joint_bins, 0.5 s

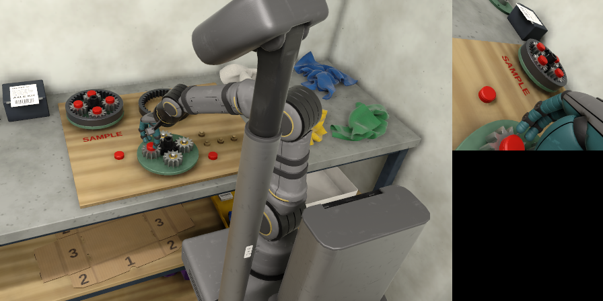R joints -16 -3 13 120 -13 27 20, 429 196 81, 0 -1 -100, 95 32 0, 25, tips 13 20 104, 20 57 105, 6 59 104. Torso joints 447. Base. Camera -464 419 814, 69 -35 -63, -38 -92 10

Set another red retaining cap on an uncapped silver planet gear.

128 125 127 123 133 136 123 58 128 130 129 128 126 129 128 125 129 128 128 128 128
